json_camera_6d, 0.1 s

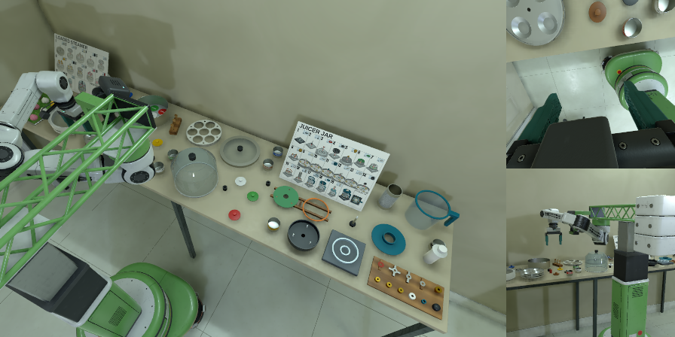R -723 -171 1194, -4 61 79, 91 35 -22, 94. Base. Camera 1977, 4 -61 -79
{"arm": {"position": [-0.723, -0.171, 1.194], "rotation": [0.410, -0.708, 0.575, 0.911, 0.348, -0.220], "gripper": 0.094}, "base": [0.000, 0.000, 0.000]}

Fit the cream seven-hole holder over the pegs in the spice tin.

{"arm": {"position": [-0.724, -0.171, 1.194], "rotation": [0.410, -0.708, 0.575, 0.911, 0.348, -0.221], "gripper": 0.094}, "base": [0.021, 0.008, -0.014]}
